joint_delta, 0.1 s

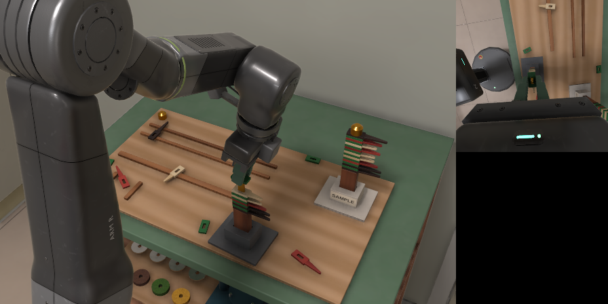R joints 11 22 93 16 65 87, 469 -88 1014, 7 24 -97, 97 -25 1, 16. Torso joints 447. Base. Camera -165 -300 1655, 70 26 -66, 31 -95 -4

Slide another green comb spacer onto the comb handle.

R500519515505467489485
